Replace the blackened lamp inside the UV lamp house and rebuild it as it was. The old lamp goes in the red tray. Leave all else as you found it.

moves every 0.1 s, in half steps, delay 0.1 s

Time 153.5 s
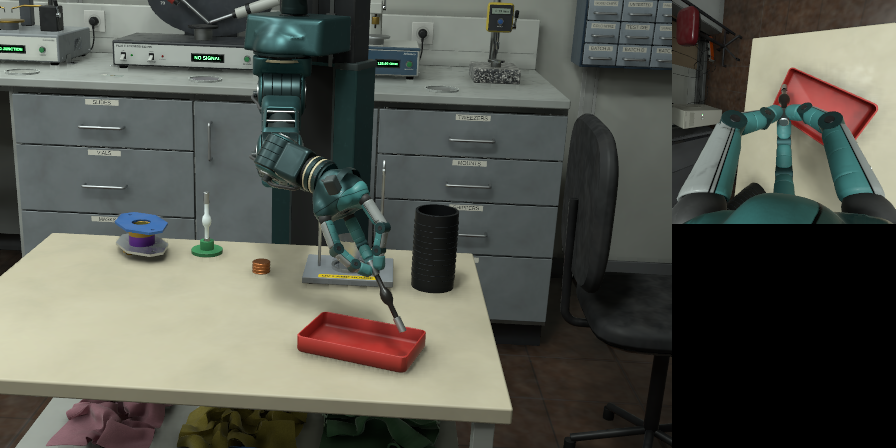C518 R517617570544577455430561536005t500489651i509505652m490506652e476598667

hold
R498474501t499520487i472485478m528483476
R495450503503500501500t499516491i477488484m523485482
R486456512516502500500t499513493i481491487m520487486
R480486525532504500500t499511494i483492490m517489488
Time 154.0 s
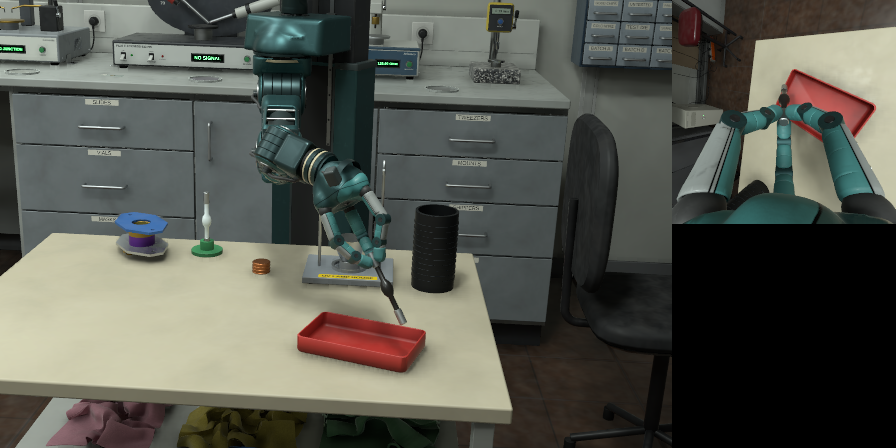C518 R517612570544578455430561536005t500489652i509505652m490506652e476595667

R470510533539506501500t499510495i485493491m515490489
R467522535537506500500t499509496i487494492m514491491
R481530511513502499500t499508496i488495493m513491492
R502530478488500500500t499507496i489495493m512492492
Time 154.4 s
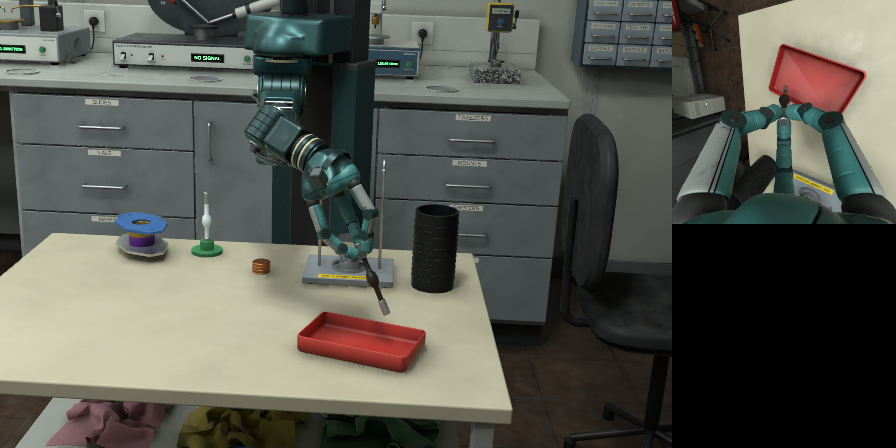C518 R511613577543587474431550553006t500488652i510506652m490506652e474587666

R517530461468498500500i489495494m511492493
R520528457459498500500t499507497i490496495m511492493
R513538470468498500500i490496495m511492493
R504544486484500500500i490496495m510492493
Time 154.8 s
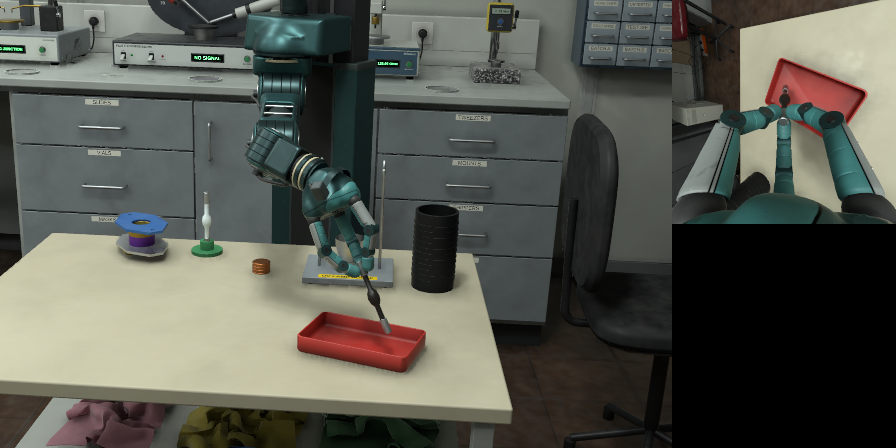C518 R513619570543581460431558542007t500488652i510506652m490506652e475593666

R496542497i490496495m510493494
R494536501i490496495m510493494
R484530504i491496495m510493494
R477528508i491496495m510493494
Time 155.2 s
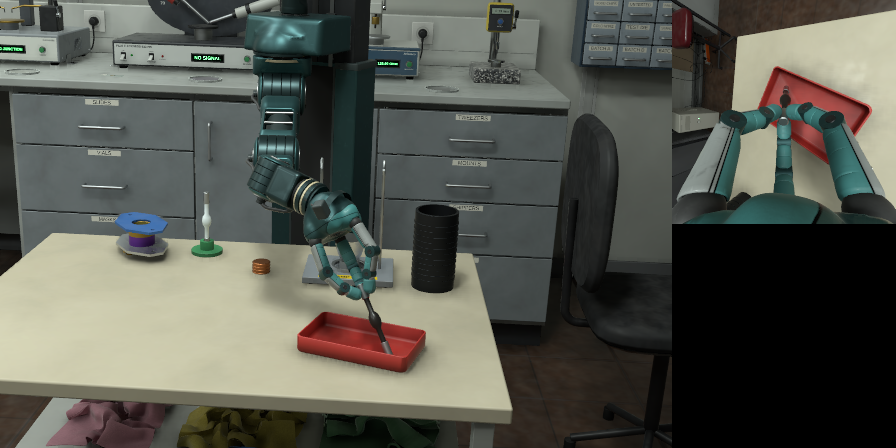C518 R513627569543578454431561538007t500488652i510506652m490506652e475600668

R474528507t499506497i491496495m510492494
R476530506i490496495m510492494
R478528505i490496495m510492494
R481530503i490495495m511492493
